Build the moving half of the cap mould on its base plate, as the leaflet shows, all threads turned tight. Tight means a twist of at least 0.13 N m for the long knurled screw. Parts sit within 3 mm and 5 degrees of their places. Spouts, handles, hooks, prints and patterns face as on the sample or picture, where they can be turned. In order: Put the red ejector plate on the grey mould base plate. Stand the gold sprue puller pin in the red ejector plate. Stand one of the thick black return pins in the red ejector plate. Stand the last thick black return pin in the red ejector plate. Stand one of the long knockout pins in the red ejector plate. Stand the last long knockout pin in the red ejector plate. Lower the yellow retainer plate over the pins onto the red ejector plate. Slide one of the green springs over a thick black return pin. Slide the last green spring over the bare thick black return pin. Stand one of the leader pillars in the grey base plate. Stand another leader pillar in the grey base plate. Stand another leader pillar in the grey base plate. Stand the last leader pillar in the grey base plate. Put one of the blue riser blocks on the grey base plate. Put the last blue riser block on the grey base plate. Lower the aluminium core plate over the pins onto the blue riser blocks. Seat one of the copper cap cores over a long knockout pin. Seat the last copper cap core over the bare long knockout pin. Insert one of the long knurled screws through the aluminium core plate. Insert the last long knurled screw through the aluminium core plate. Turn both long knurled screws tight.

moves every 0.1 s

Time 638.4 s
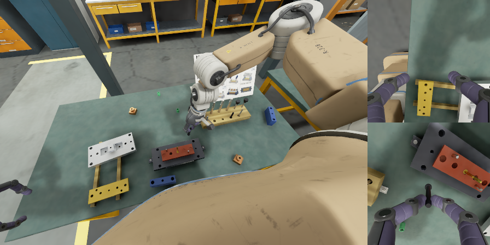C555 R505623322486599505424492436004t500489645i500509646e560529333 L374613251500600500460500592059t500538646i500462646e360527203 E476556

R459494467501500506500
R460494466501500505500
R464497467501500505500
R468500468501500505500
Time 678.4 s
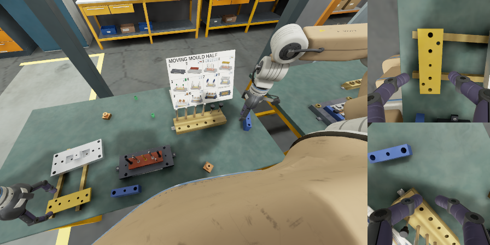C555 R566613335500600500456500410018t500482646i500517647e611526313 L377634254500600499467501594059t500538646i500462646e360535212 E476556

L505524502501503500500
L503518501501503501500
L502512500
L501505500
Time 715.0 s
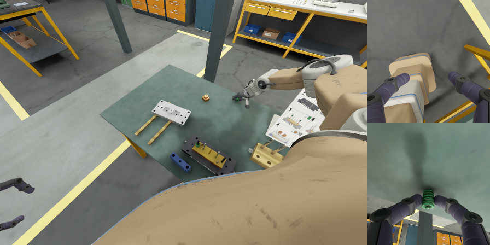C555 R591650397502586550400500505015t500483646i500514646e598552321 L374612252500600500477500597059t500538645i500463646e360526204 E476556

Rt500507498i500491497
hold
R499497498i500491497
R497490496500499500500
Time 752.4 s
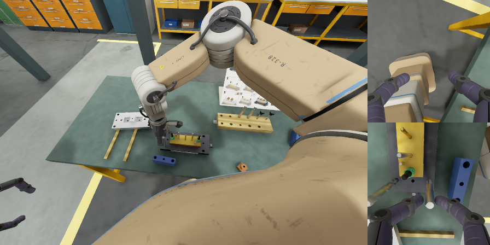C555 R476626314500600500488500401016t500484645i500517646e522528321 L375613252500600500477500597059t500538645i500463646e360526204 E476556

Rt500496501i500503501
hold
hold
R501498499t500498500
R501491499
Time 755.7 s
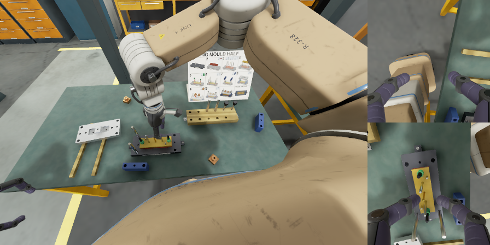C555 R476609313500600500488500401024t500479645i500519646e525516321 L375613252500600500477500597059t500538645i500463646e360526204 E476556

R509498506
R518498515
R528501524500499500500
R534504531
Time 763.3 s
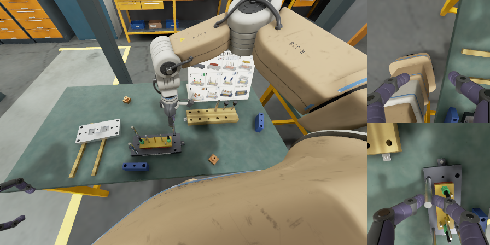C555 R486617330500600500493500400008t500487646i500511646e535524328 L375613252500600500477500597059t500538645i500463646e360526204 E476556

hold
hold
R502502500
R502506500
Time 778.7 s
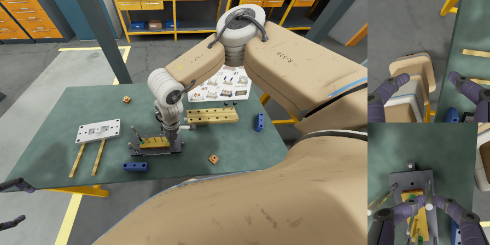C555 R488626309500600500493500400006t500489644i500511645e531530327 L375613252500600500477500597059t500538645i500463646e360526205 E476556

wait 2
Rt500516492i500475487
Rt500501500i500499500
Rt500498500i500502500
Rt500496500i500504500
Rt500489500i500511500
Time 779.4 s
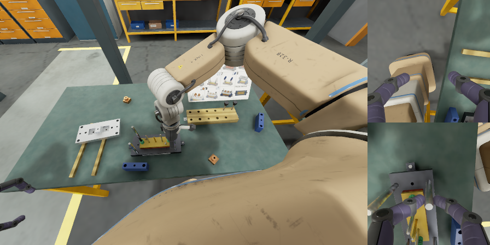C555 R488626309500600500493500400011t500486644i500514646e531530327 L375613252500600500477500597059t500538645i500463646e360526205 E476556

Rt500473501i500526500
Rt500465501i500534500
R501498499t500462501i500539500
Rt500469501i500535500
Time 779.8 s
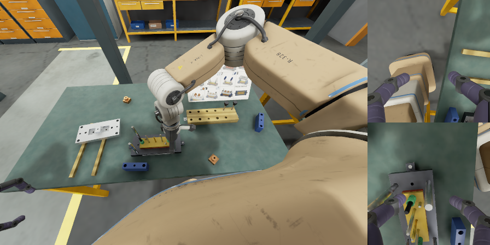C555 R488627309500600500493500400078t500451646i500546647e530530326 L375613252500600500477500597059t500538645i500463646e360526204 E476556

Rt500480500
R502499500t500490500
Rt500496500i500504500
Rt500498500
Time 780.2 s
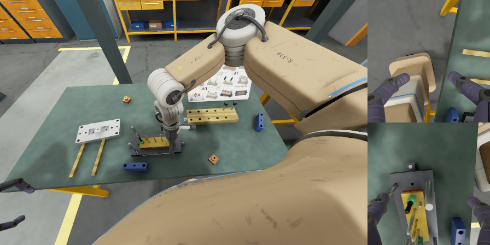C555 R488626309500600500493500400122t500430647i500569647e531530327 L375613252500600500477500597059t500538645i500463646e360526204 E476556

hold
hold
hold
hold
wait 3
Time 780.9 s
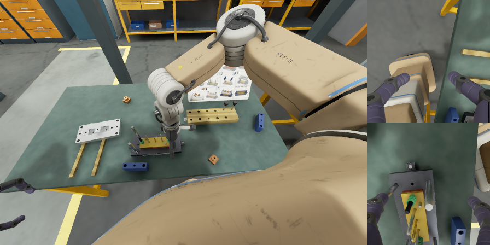C555 R488626309500600500493500400123t500429646i500569647e531530327 L375613252500600500477500597059t500538645i500463646e360526204 E476556

R501494499
R501486499
R501479500
R502476500e503480499
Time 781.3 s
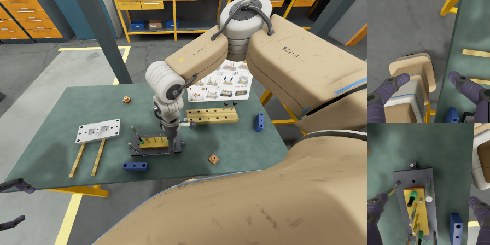C555 R488620309500600500493500400123t500429646i500569647e531526327 L375613252500600500477500597059t500538645i500463646e360526204 E476556

R510481502500501501500e510484502
R523491506500502502500
R536499511500502504500
R546505515500503505500
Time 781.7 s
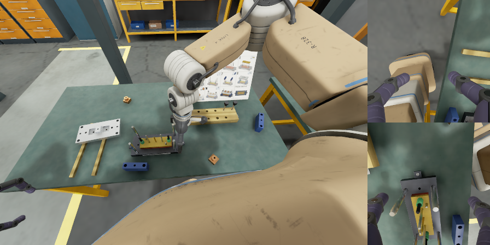C555 R499617313496600501490500401123t500429646i500569647e542522330 L375613252500600500477500597059t500538645i500463646e361526205 E476556

R551507516500503505500
R551507515501503505500
R550507515501504505500
R551508516501504505500e567509492
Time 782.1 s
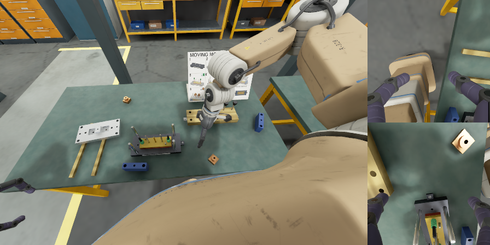C555 R520621320487599502484500401123t500429646i500569647e571526332 L374613252500600500477500597059t500538645i500463646e360526204 E476556

R550508516501503505500e568509484
R550507516501503505500e566510477
R552507516501504505500
R550507516501504505500
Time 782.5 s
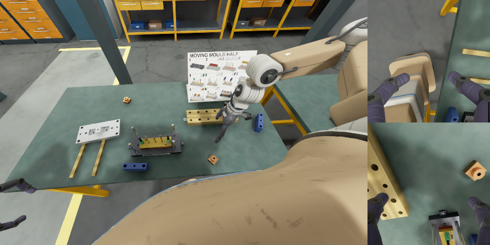C555 R542625327480598504479500402123t500429646i500569647e600531322 L374614252500600500477500597059t500538645i500463646e360527204 E476556

R551507516501504505500
R550506516501503505500
R550507516502503505500
R550507516502504505500
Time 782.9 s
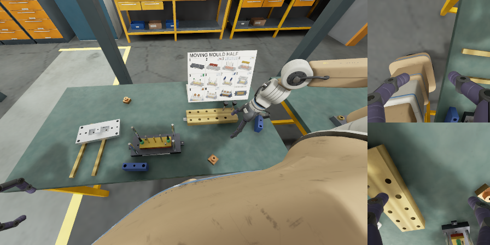C555 R563629334472596507474500403123t500429646i500569647e620536303 L374614252500600500477500597059t500538645i500463646e360527205 E476556

R550507516502504505500
R549507515502503505500
R550506515502503505500
R550506516502504505500
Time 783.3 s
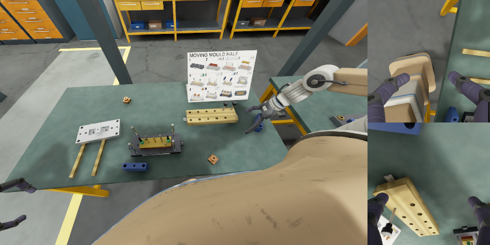C555 R585632341464593511469499405123t500429646i500569647e627537291 L374614252500600500477500597059t500538645i500463646e359527205 E476556

R549506516502504504500e502503494
R546506514502503504500e500504501
R540505512502503504500
R534505511502503503500
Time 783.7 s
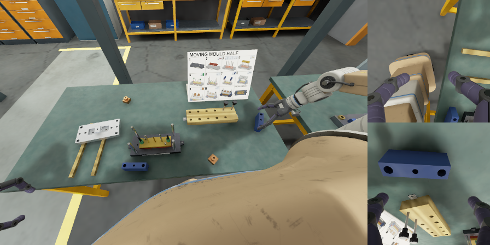C555 R604634347459590515465499406123t500429646i500569647e627538290 L374613252500600500477500597059t500538645i500463646e359526205 E476556

R526505508
R517504505501501501500
R510503502
R503500501501501500500
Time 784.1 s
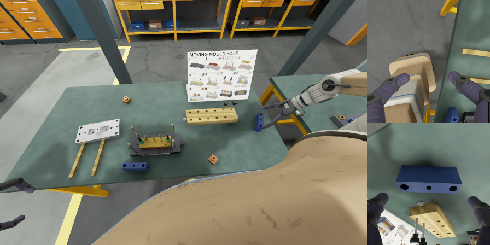C555 R611636350457589516464500407123t500429646i500569647e625538294 L374613252500600500477500597059t500538645i500463646e359526205 E476556

hold
hold
hold
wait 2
R499499498
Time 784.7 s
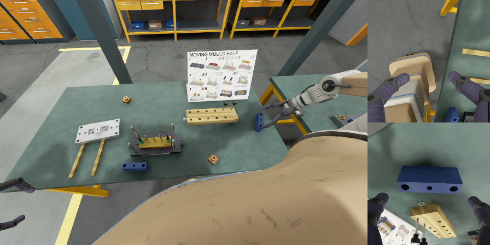C555 R611636350458589517463500407123t500429646i500569647e625538294 L374613252500600500477500597059t500538645i500463646e359526205 E476556

hold
hold
hold
R499506499
R500513499
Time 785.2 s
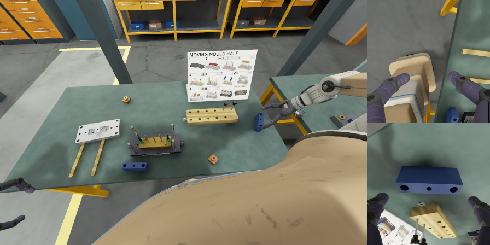C555 R610638350458589517463500407123t500429646i500569647e625539294 L374613252500600500477500597059t500538645i500463646e359526205 E476556

R500513499
R499511499
R500509499
R500509499
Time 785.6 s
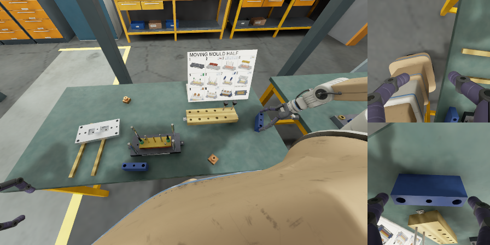C555 R611644350458589517463500407123t500429646i500569647e623540298 L374613252500600500477500597059t500538645i500463646e359526205 E476556

R499505499
hold
hold
Rt500505500i500495500
hold
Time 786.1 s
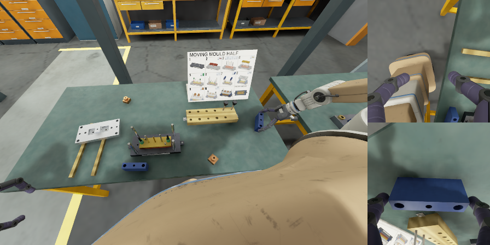C555 R610646350458589517463500407118t500432647i500567647e622541299 L374613252500600500477500597059t500538645i500463646e359526205 E476556

Rt500505500
Rt500503500i500496500
Ri500496500
Rt500502500i500496500
Rt500502500i500501500
Rt500503500
Rt500503500
Rt500505501i500490502
Rt500520501i500466501
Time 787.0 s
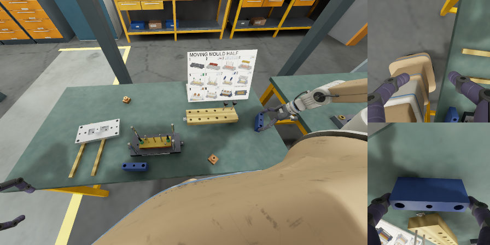C555 R610646350458589517463500407106t500439647i500562647e622541298 L374613252500600500477500597059t500538645i500463646e359526204 E476556

Rt500535499i500446494
Rt500541497i500440490
Rt500541496i500440489
Rt500541496
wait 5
R500494498
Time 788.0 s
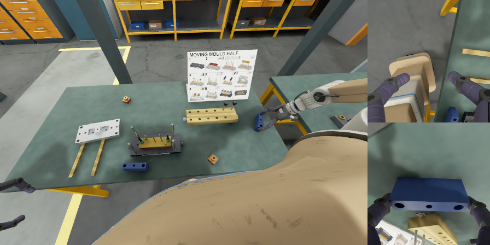C555 R610646350458589517463500407103t500441646i500560647e622541298 L374613252500600500477500597059t500538645i500463646e359526204 E476556

R500488498
R499482499
R499479499
R500482498
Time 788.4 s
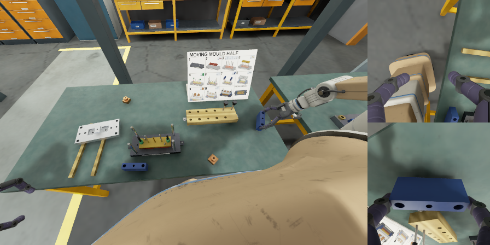C555 R610640349458589517463500407103t500441647i500560647e624539295 L374613252500600500477500597059t500538645i500463646e359526204 E476556

hold
R500495499
hold
R498495499
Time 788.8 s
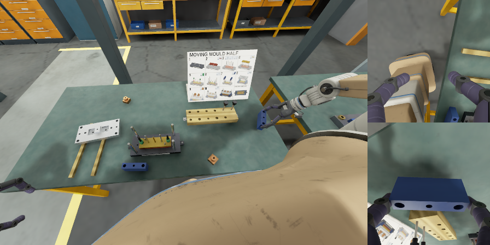C555 R610639349458589517463500407103t500441646i500560647e625539294 L374613252500600500477500597059t500538645i500463646e359526204 E476556

R490490497500499500500
R480485494500497500500
R467482491500496500500
R456481488500496500500
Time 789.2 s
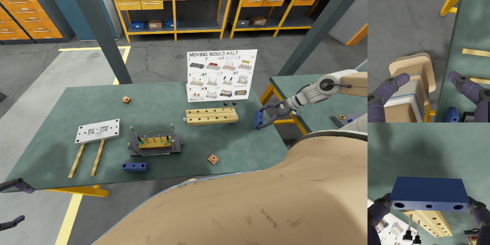C555 R602635348457589515466500406103t500441646i500560647e626538291 L374613252500600500477500597059t500538645i500463646e359526204 E476556

R451481487500495500500
R450481487500494501500
R450482487500494501500
R448482486500495501500
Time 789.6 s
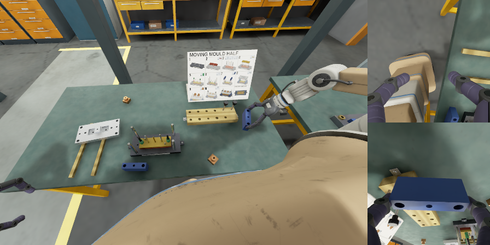C555 R580628343457589512474500403103t500441646i500560647e627537289 L374613252500600500477500597059t500538645i500463646e359526204 E476556

R449482486500495501500
R449482486500494501500
R448482486500494501500
R448482486500494501500
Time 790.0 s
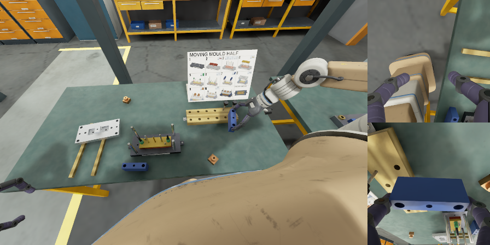C555 R557622337456589509482500402103t500441647i500560647e624536296 L374613252500600500477500597059t500538645i500463646e359526204 E476556

R449482486499494501500
R450482486500495501500
R449483486500495501500
R448483485500494500500
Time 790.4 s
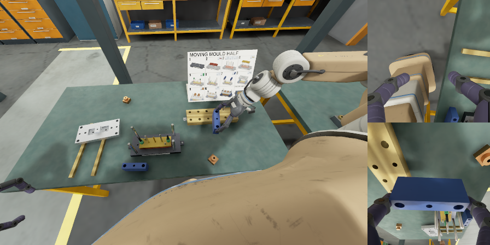C555 R535616332455589505489500401103t500441647i500560647e615536309 L374613252500600500477500597059t500538645i500463646e360526204 E476556

R449482486500494500500e461493536
R450483486500495501500e459491532
R450483486500495501500e454490528
R450483485500494501500e450491526 Le500501502
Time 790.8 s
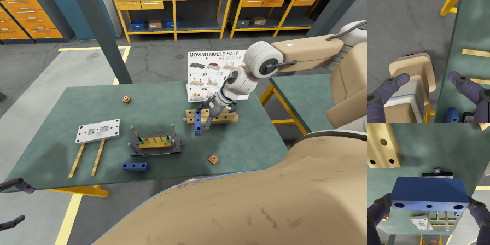C555 R512610326454589501498500400103t500441646i500560647e596533324 L374613252500600500477500597059t500538645i500463646e360526204 E476556

R453485486500495501500e452491520
R455486487500495501500
R462489489500496501500
R470492491500497501500
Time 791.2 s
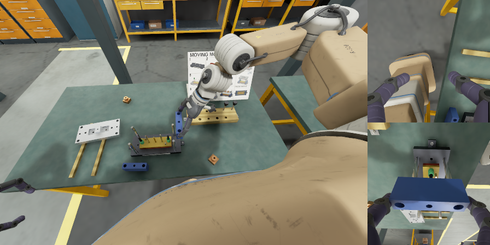C555 R493606321454589497505500400103t500441647i500560647e577530331 L374613252500600500477500597059t500538645i500463646e360527204 E476556

R482498494
R493503497500499500500
R499502498
hold
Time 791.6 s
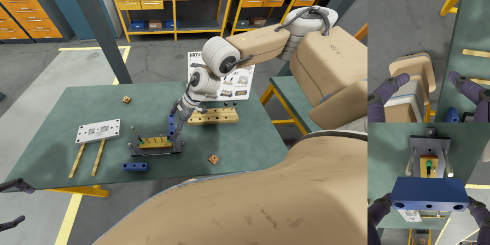C555 R487607319455589496507500400103t500441646i500560647e570531333 L374613252500600500477500597059t500538645i500463646e360527204 E476556

hold
hold
hold
R503496500
hold
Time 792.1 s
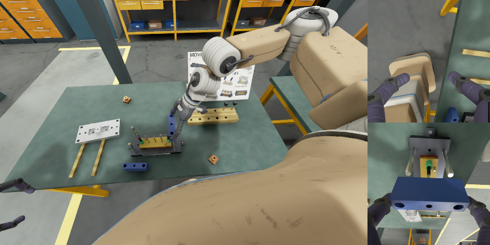C555 R487607320454589496507500400103t500441646i500560647e570531333 L374613252500600500477500597059t500538645i500463646e360527204 E476556

R503497500
hold
hold
hold
R502499499
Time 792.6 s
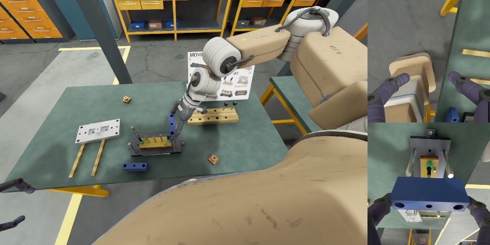C555 R487608320454589496507500400103t500441646i500560647e570531333 L374613252500600500477500597059t500538645i500463646e360527204 E476556

R502502499500500501500
R502504499
R502503500
R502503499
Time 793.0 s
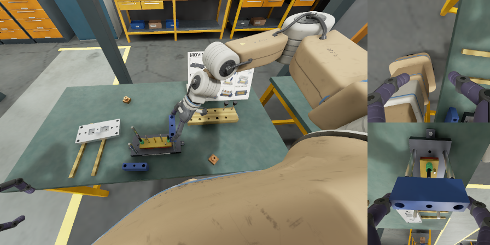C555 R487610320454589496507500400103t500441646i500560647e571533333 L374613252500600500477500597059t500538645i500463646e360527204 E476556

R502503499501500501500
R502502499
R502502499
R501502499
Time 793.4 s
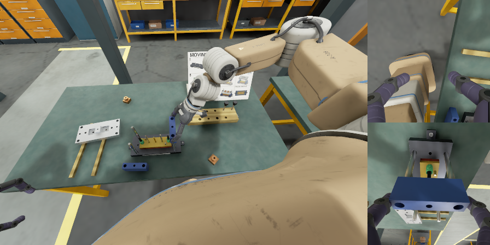C555 R487613320453588497507501400103t500441646i500560647e571535333 L374613252500600500477500597059t500538645i500463646e360527204 E476556

R501502500
R502502500
R502501499
R502499499
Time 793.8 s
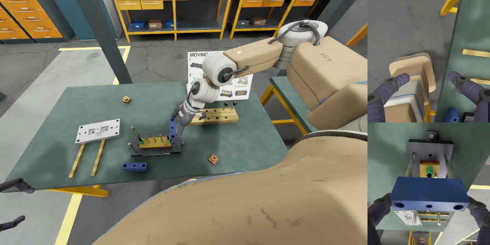C555 R487615320453588497507501400103t500441646i500560647e571537332 L374613252500600500477500597059t500538645i500463646e360527204 E476556

hold
hold
R502506499
R502516499500501500500
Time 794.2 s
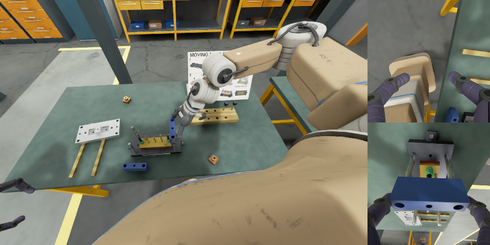C555 R487617320453588497507501400103t500441646i500560647e571538333 L374613252500600500477500597059t500538645i500463646e360527204 E476556

R502519499e497513499
R502517500e497510499
R502517499e498510499
R502517499
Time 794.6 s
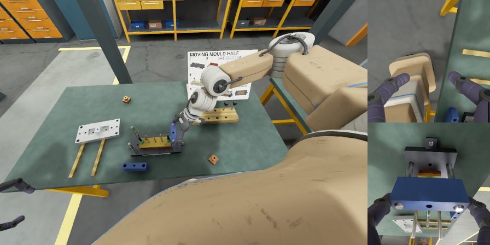C555 R487627320453588497506500400103t500441646i500560647e570544332 L374613252500600500477500597059t500538645i500463646e360527204 E476556

R502517499
R502516500
R502517500
R502516499
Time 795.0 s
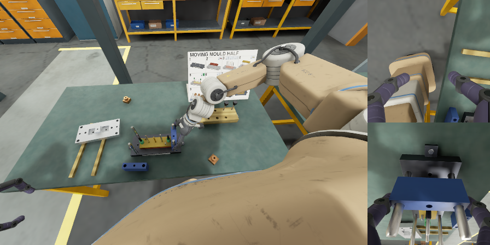C555 R487636320453588497506500400103t500441647i500560647e569550331 L374613252500600500477500597059t500538645i500463646e360527204 E476556

R502511499
R501505499
hold
hold
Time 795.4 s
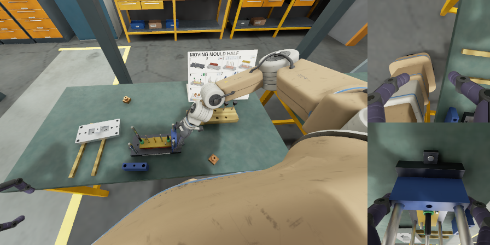C555 R487640320453588497506500400103t500441646i500560647e569553330 L374613252500600500477500597059t500538645i500463646e360527204 E476556

hold
R501499499t500531499i500454496 L507499502500497499500t500506500i500494500
Rt500511501i500484501 L514499506501493498500t500518500i500482500
R502498499t500499500i500501500 L521503510502488496500t500530500i500471500
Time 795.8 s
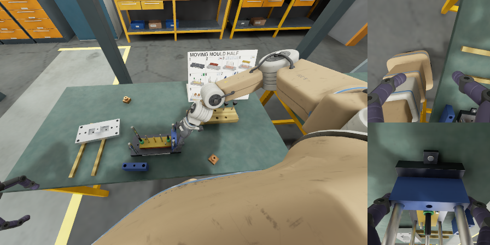C555 R487640320453588497506500400104t500440646i500561647e569553330 L378613254502600501470500595080t500549646i500453647e360527205 E476556

Rt500497500i500503500 L526507513502485495500t500526501i500473500
Rt500495500i500504501 L529509515502484495500t500515500e501501520
R502497500t500489499i500510500 L530509515503483495500t500505500e502501519
R502491500t500491500i500507500 L531509515504483494500
